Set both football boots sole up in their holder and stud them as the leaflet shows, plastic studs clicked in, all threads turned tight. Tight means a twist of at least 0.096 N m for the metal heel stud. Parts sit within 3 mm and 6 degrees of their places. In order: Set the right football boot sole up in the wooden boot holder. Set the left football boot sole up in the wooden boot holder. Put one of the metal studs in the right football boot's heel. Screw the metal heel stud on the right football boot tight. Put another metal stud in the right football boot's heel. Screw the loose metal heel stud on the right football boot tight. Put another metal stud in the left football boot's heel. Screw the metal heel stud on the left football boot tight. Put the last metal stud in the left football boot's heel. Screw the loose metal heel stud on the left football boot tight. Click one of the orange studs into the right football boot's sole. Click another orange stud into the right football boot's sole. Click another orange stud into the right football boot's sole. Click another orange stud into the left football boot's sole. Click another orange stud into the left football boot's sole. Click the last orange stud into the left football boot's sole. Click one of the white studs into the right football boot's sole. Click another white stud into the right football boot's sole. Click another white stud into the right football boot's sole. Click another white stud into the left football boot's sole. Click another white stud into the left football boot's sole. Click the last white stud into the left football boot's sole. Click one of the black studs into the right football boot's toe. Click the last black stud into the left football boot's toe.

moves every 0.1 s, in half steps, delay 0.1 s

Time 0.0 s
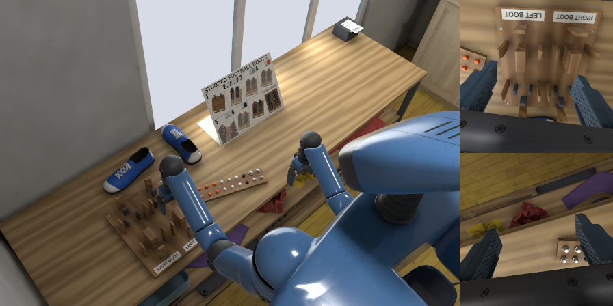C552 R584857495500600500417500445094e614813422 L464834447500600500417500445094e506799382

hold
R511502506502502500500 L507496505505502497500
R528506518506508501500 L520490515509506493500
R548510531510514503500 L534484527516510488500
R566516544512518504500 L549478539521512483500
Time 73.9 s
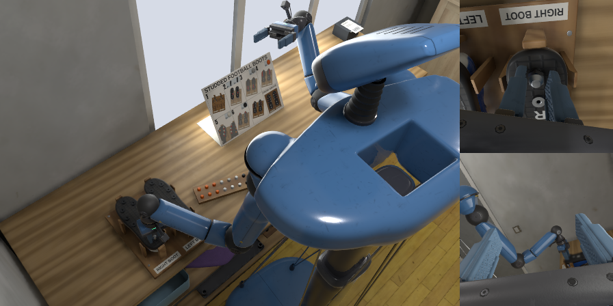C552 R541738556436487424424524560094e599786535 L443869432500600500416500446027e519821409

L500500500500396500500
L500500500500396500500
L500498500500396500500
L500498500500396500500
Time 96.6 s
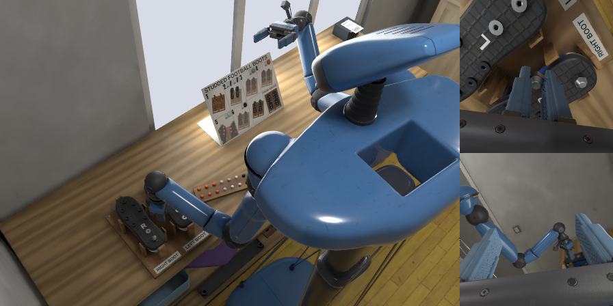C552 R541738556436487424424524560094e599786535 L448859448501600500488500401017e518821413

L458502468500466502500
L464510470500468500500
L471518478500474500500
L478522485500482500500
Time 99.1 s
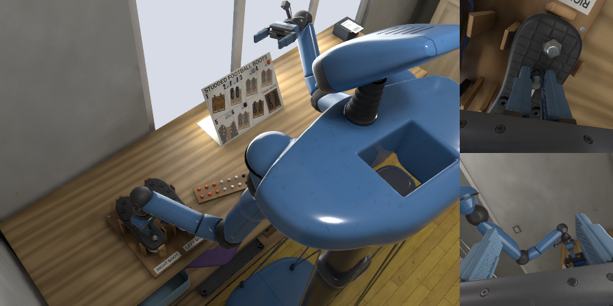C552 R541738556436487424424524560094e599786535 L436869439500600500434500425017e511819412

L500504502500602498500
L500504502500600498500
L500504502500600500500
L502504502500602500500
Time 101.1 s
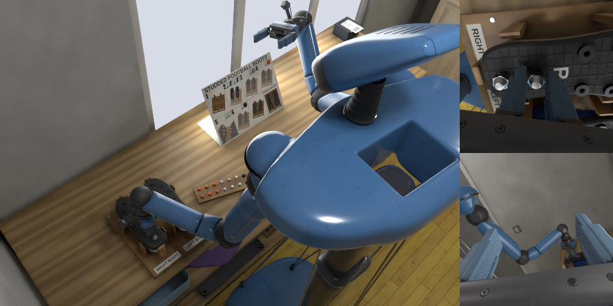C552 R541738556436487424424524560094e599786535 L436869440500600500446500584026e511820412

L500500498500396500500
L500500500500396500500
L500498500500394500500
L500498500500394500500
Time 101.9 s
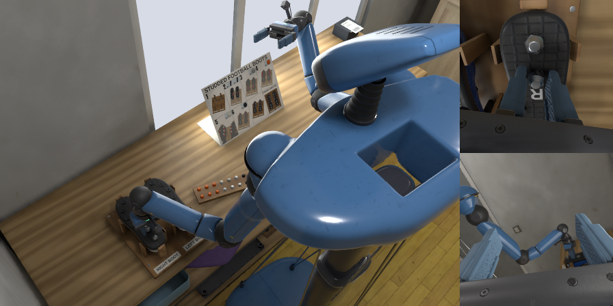C552 R541738556436487424424524560094e599786535 L436869440500600500418500442026e511819413

L500500498500396500500
L500498498500396500500
L500500500500394500500
L500500500500394500500
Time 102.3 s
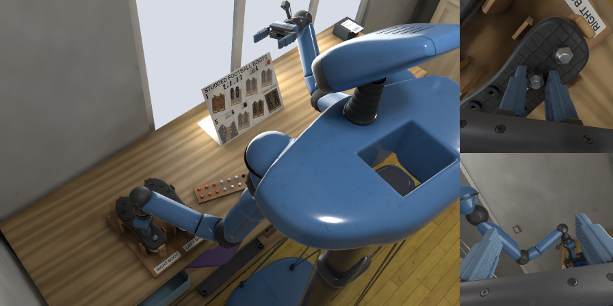C552 R541738556436487424424524560094e599786535 L436869439500600500485500401026e511819412

L500500500500396500500
L500498500500396500500
L500498500500396500500
L500500500500396500500
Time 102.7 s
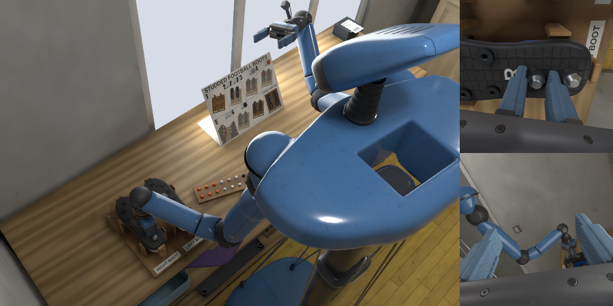C552 R541738556436487424424524560094e599786535 L436869440501600500561500421026e511819413

L500500500500396500500
L500500500500396500500
L500500500500396502500
L502500498500394502500
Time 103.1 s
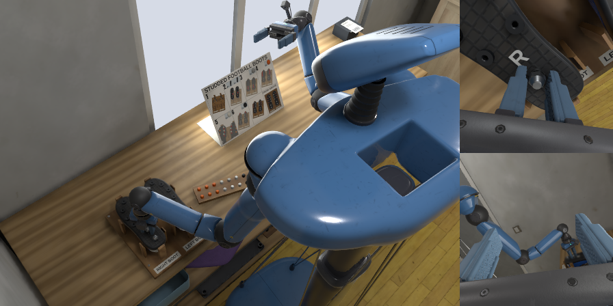C552 R541738556436487424424524560094e599786535 L436869440500600500599500489026e511819412

L502498498500396500500
L500498500500404500500
L498500500500440500500
L500500500500480500500
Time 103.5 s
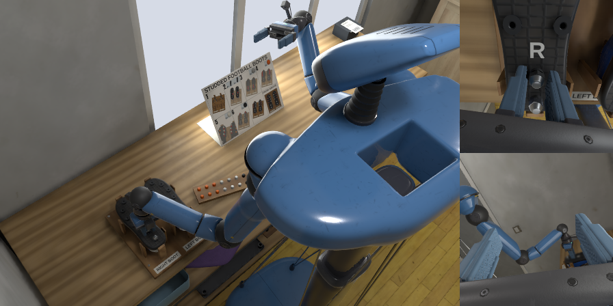C552 R541738556436487424424524560094e599786535 L436869439500600500581500558026e511820412

hold
L500500500500500500486
hold
hold
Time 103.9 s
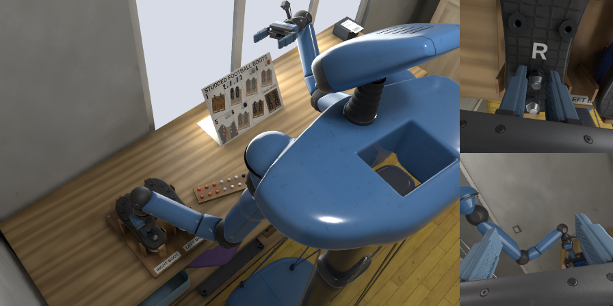C552 R541738556436487424424524560094e599786535 L436869439500600500579500561026e511819412

hold
hold
hold
L500498500500508500500
L500498500500544500500
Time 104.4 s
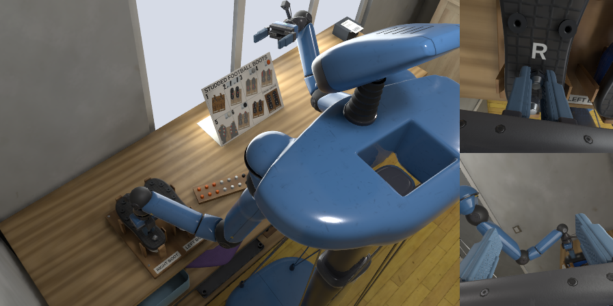C552 R541738556436487424424524560094e599786535 L436869439500600500580500561018e511819412

L500498500500584500500
L502498500500602500500
L502498500500604500500
L500500500500604500500
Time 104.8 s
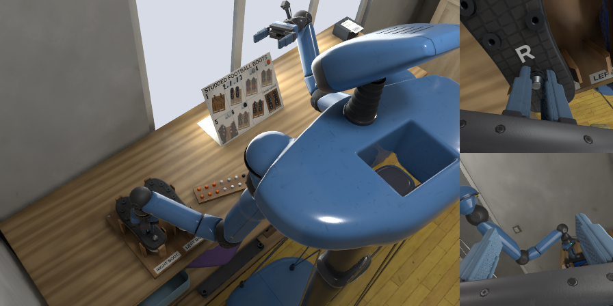C552 R541738556436487424424524560094e599786535 L436869440500600500600500502018e511820412

L500500500500604500500
L500498500500604500500
L500498500500606498500
L500498500500606498500
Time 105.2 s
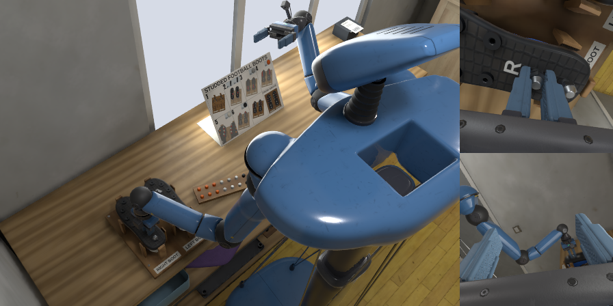C552 R541738556436487424424524560094e599786535 L436869440500600500571500429018e511820412

L500498498500604500500
L500500498500604500500
L500500500500604500500
L500498500500604500500
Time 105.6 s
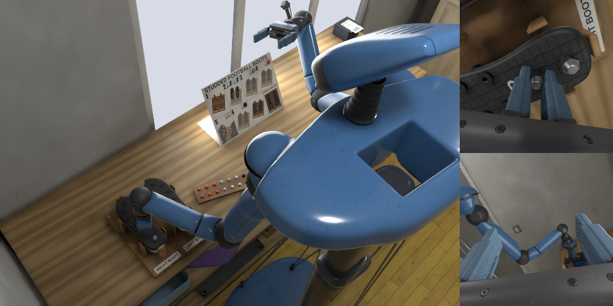C552 R541738556436487424424524560094e599786535 L436870439500600500498500400018e511819412

L500498500500604500500
L500498500500606500500
L500498500500606500500
L500498500500604500500
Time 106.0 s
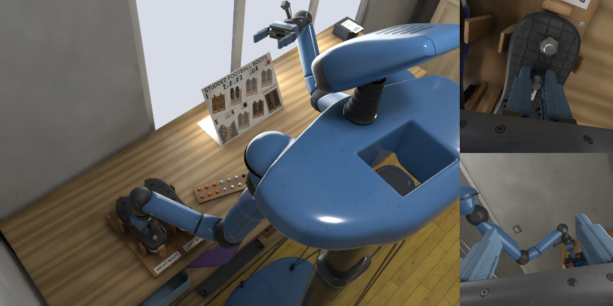C552 R541738556436487424424524560094e599786535 L436870439500600500426500432018e511819412

L502498500500604500500
L502498500500604500500
L500498500500604500500
L500498500500606500500
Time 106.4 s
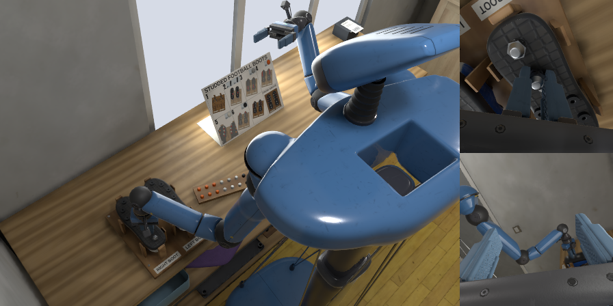C552 R541738556436487424424524560094e599786535 L436869439500600500400500506018e511819412

L500498500500606500500
L500500500502604500500
L500500500502604500500
L500498500500604500500
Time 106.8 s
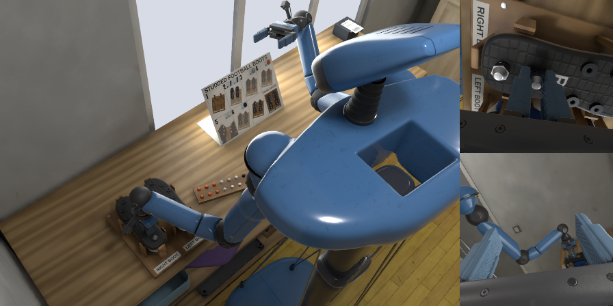C552 R541738556436487424424524560094e599786535 L436870440500600500435500576018e511819412

L500498500500598500500
L502498500500560500500
hold
hold
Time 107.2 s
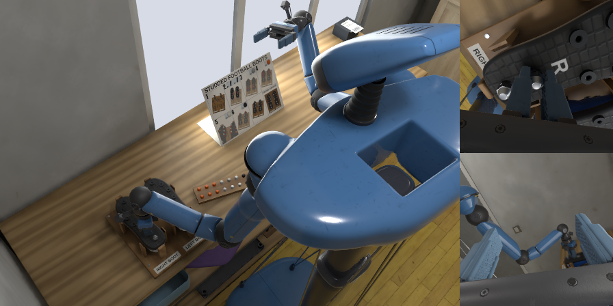C552 R541738556436487424424524560094e599786535 L436870440500600500486500599018e511819412

hold
L500498498500500500510
L500498498500502500509
hold
L500498500
hold
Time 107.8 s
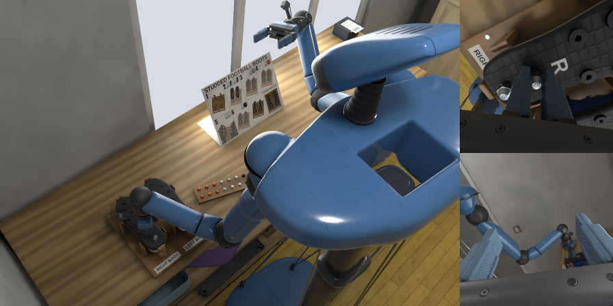C552 R541738556436487424424524560094e599786535 L436870439500600500487500599018e511819412

hold
L500500500500476500500
L500500500500432500500
L500500500500404500500
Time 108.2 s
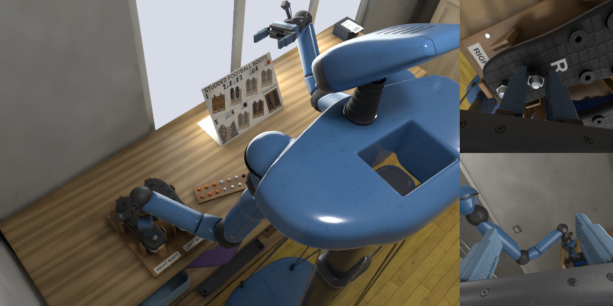C552 R541738556436487424424524560094e599786535 L436869439500600500480500598027e511819412

L500500500500396502500
L500500498500396502500
L502498498500396500500
L500498500500396500500
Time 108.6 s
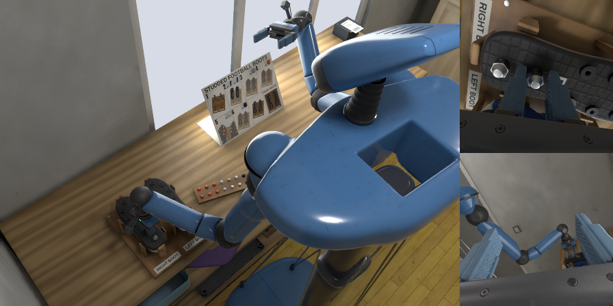C552 R541738556436487424424524560094e599786535 L436870439499600500417500556027e511820412

L500500500500396500500
L500500500500396500500
L500500500500394500500
L500500500500394500500
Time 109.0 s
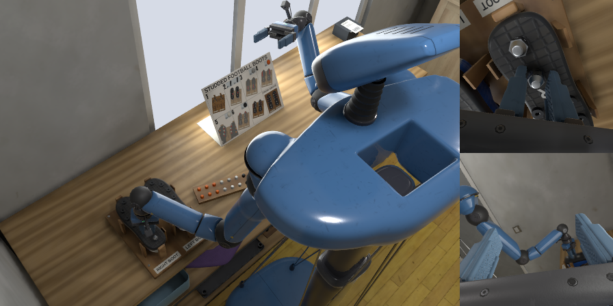C552 R541738556436487424424524560094e599786535 L436869439500600499402500480027e511819412

L500498500500396500500
L500498500500396500500
L500500500500396500500
L502500498500396500500
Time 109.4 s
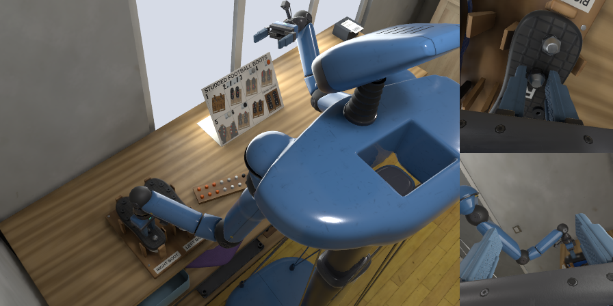C552 R541738556436487424424524560094e599786535 L436869440500600499447500415027e511819413

L502500498500396500500
L500500500500396500500
L500498500500396500500
L500498500500396500500
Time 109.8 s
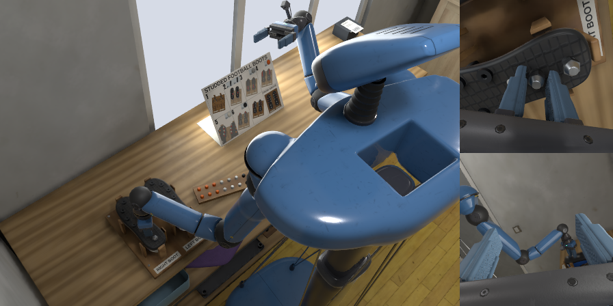C552 R541738556436487424424524560094e599786535 L436869439501600500525499403027e511819413

L500500500500396500500
L500500500500396502500
L500500500500394502500
L500500500500396500500
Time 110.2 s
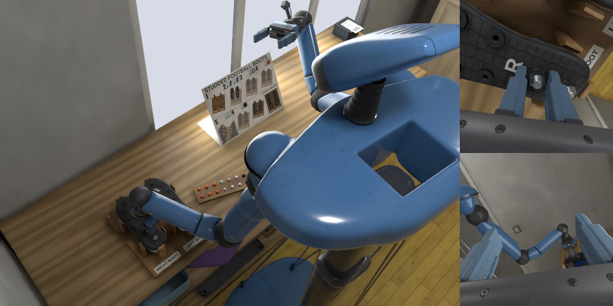C552 R541738556436487424424524560094e599786535 L436869440500600500587500451027e511819412

L500498500500396500500
L500498500500396500500
L500500498500396500500
L500500498500420500500
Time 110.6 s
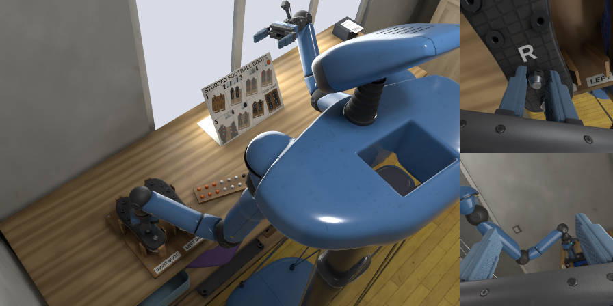C552 R541738556436487424424524560094e599786535 L436869440500600500596500528027e511819413

L502500500500462500500
hold
hold
L500500500500500502486
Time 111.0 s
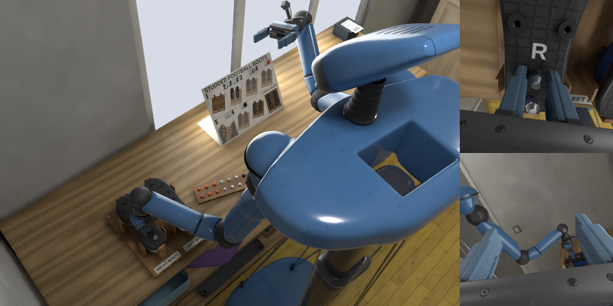C552 R541738556436487424424524560094e599786535 L436869440500600500579500561027e511819412

hold
hold
hold
hold
hold
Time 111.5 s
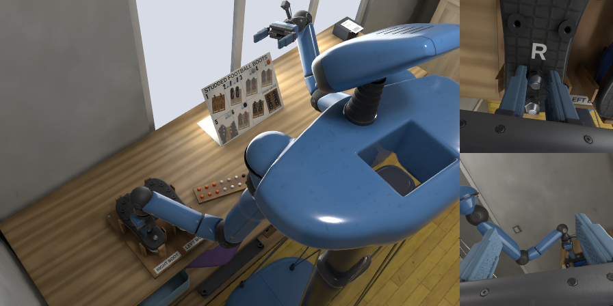C552 R541738556436487424424524560094e599786535 L436870440500600500579500561027e511820412

hold
hold
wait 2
L500498500500524500500
L500498500500566500500
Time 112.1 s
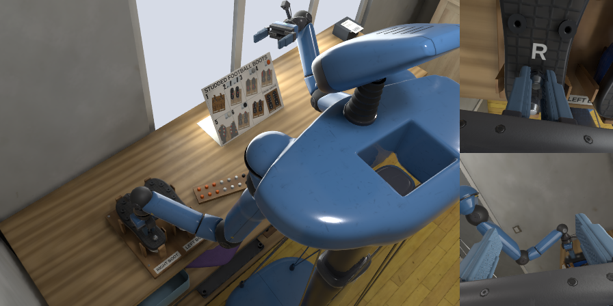C552 R541738556436487424424524560094e599786535 L436870440500600500579500561018e511820412

L500498500500596500500
L500498500500604498500
L500498500500604498500
L500498500500604500500
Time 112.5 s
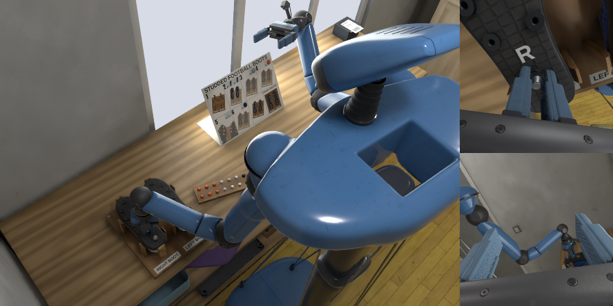C552 R541738556436487424424524560094e599786535 L436869440500600500600500502018e511819412

L500500498500604500500
L500500500500604500500
L500498500500604500500
L502498500500606500500
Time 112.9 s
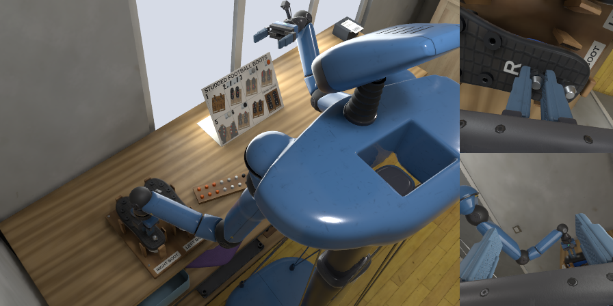C552 R541738556436487424424524560094e599786535 L436870439500600500571500430018e511819412

L500498500500606500500
L500498500500604500500
L500498500500604500500
L500498500500604500500
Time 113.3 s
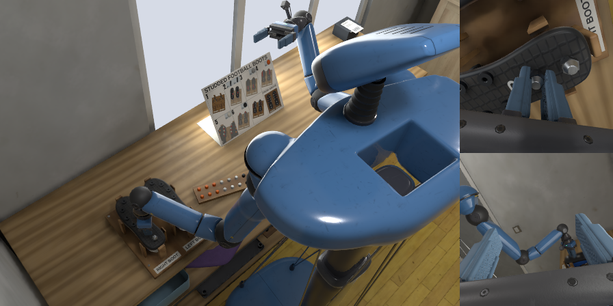C552 R541738556436487424424524560094e599786535 L436870440500600500498500400018e511819412

L500498500500604500500
L500498500500604500500
L500498500500606500500
L500498500500606500500
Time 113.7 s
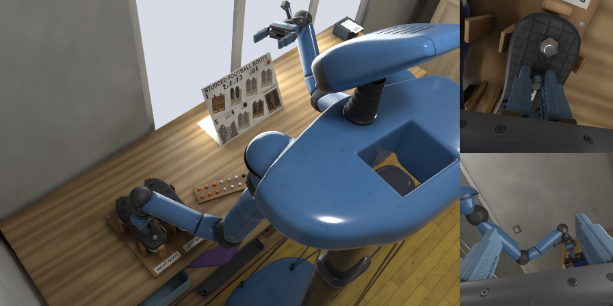C552 R541738556436487424424524560094e599786535 L436869440500600500427500432018e511819413

L502498500500604500500
L502498500500604500500
L500500498500604500500
L500498498500604500500
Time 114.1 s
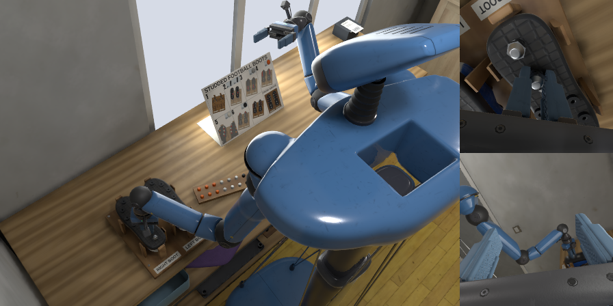C552 R541738556436487424424524560094e599786535 L436869440500600499400500506018e511819413

L500498500500604500500
L500498500500604500500
L500498500502606500500
L500498500502606500500
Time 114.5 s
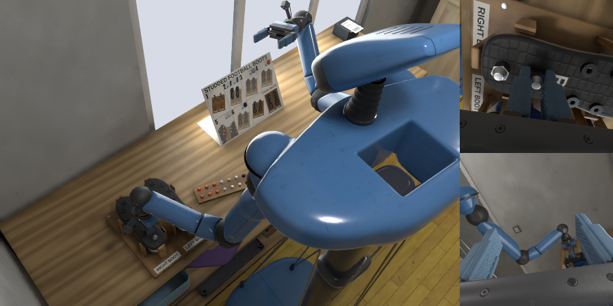C552 R541738556436487424424524560094e599786535 L436869439500600499435500576018e511819412

L500498500500580500500
L500498500500536500500
hold
hold
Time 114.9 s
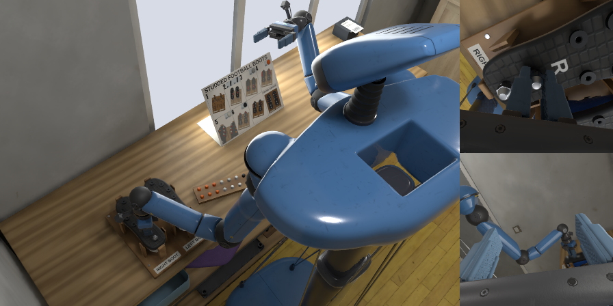C552 R541738556436487424424524560094e599786535 L436870439500600500486500599018e511819412

L502498500500500500510
L502498500500502500509
hold
hold
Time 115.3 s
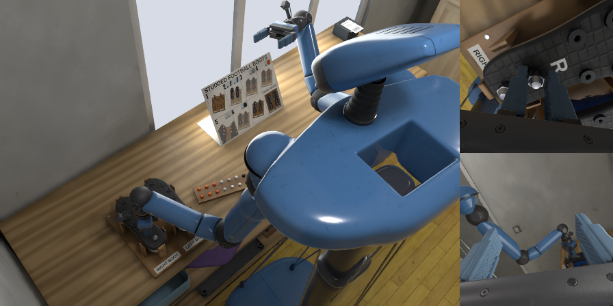C552 R541738556436487424424524560094e599786535 L436869440500600500487500599028e511819412

L500500498500492500500
L500500498500454500500
L500500500500414500500
L500500500500400500500
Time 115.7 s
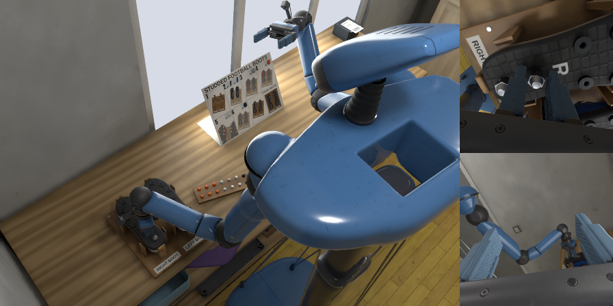C552 R541738556436487424424524560094e599786535 L436869439500600500463500593027e511819412

L500500500500396500500
L500498500500396500500
L500498500500396500500
L500500500500396500500
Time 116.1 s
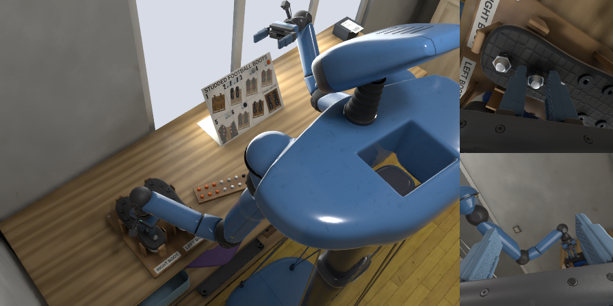C552 R541738556436487424424524560094e599786535 L436869440500600500408500539027e511819412

L500500500500396500500
L500500500500396500500
L500500498500394500500
L502500498500394500500
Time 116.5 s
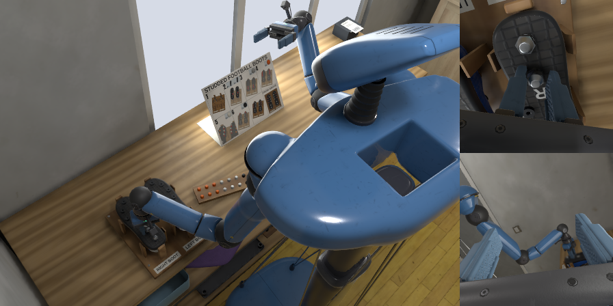C552 R541738556436487424424524560094e599786535 L436869440500600500408500460027e511819412

L502498500500396500500
L500498500500396500500
L500498500500396500500
L500500500500396500500
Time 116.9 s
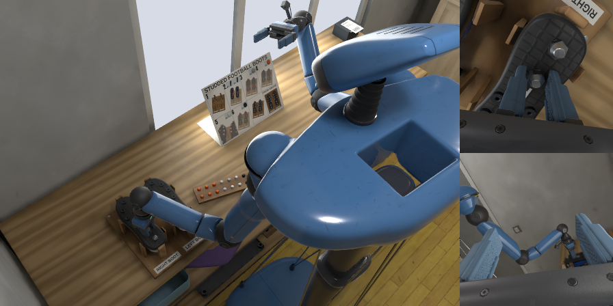C552 R541738556436487424424524560094e599786535 L436869439500600500466500406027e511820412

L500500500500396500500
L500500500500396500500
L500500500500396500500
L500500500500396500500
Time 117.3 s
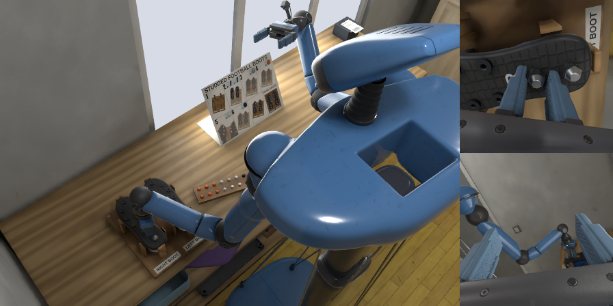C552 R541738556436487424424524560094e599786535 L436869440500600500543500410027e511819412

L500498500500396500500
L500498500500394500500
L500500498500394500500
L500500498500396500500
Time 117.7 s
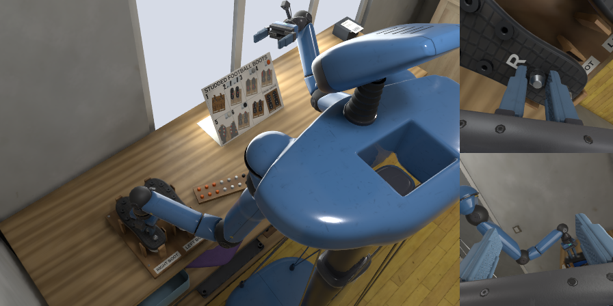C552 R541738556436487424424524560094e599786535 L436869440500600500595500469027e511819413

L502500500500396500500
L500500500500396502500
L500500500500404502500
L500498500500440500500
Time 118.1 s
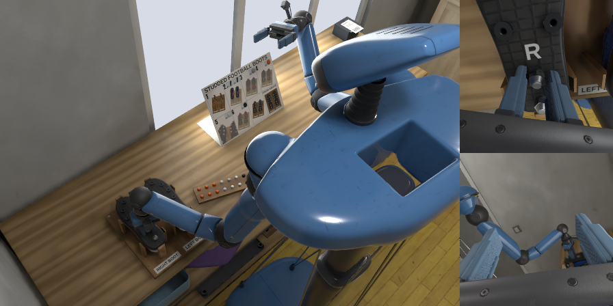C552 R541738556436487424424524560094e599786535 L436870439500600500589500546027e511819412

hold
hold
L500500500500500500486
hold
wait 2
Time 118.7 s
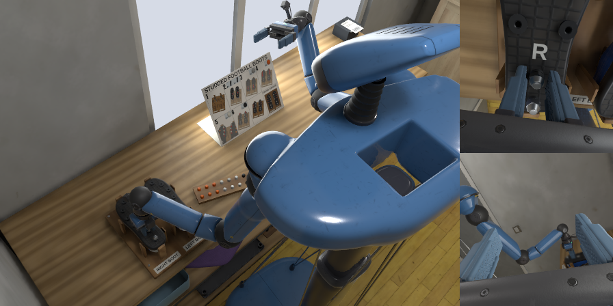C552 R541738556436487424424524560094e599786535 L436869440500600500579500561027e511819412

hold
hold
L500500498500508500500
L500500498500544500500
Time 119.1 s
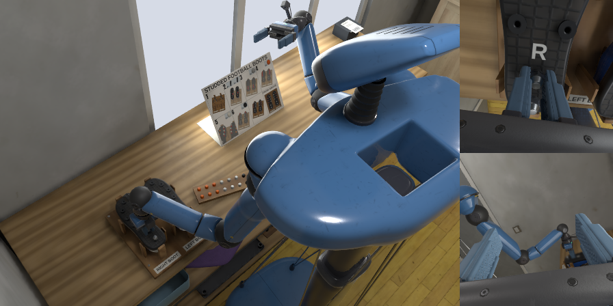C552 R541738556436487424424524560094e599786535 L436869440500600500579500561018e511819412

L502500500500582500500
L502500500500600500500
L500500500500604500500
L500500500500604498500
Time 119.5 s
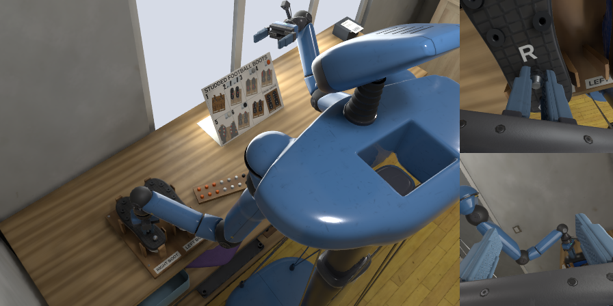C552 R541738556436487424424524560094e599786535 L436869440500600500599500513018e511820412

L500500500500604498500
L500500500500604500500
L500500500500604500500
L498500500500604500500
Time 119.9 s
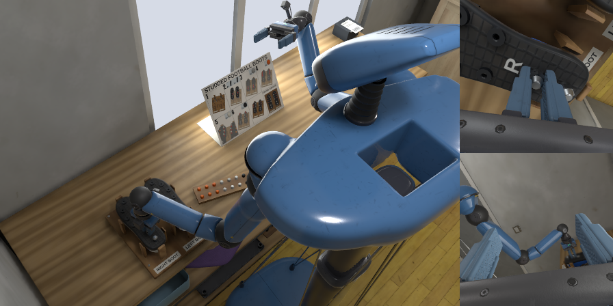C552 R541738556436487424424524560094e599786535 L436869439500600500578500438018e511819412

L498498500500604500500
L500498500500604500500
L500500500500604500500
L500500500500604500500
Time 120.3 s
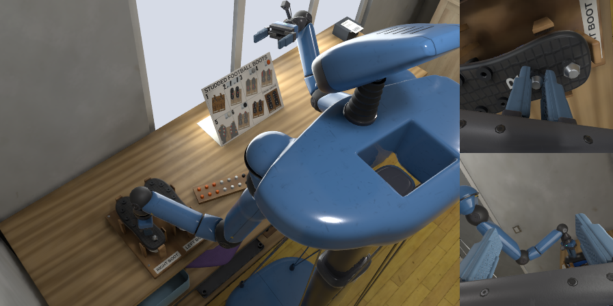C552 R541738556436487424424524560094e599786535 L436869439500600500509500400018e511820412

L500498500500604500500
L500498500500604500500
L500498500500602500500
L500500500500602500500
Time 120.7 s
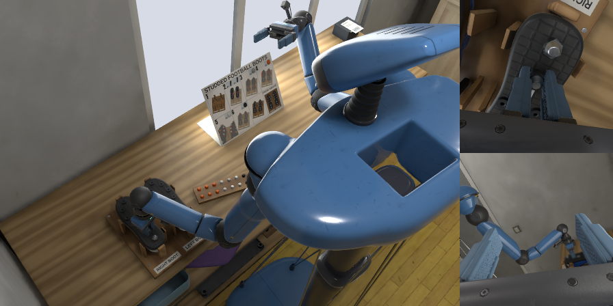C552 R541738556436487424424524560094e599786535 L436869439500600500435500424018e511820412

L500500500500604500500
L500498500500604500500
L500498500500604500500
L500498500500604500500
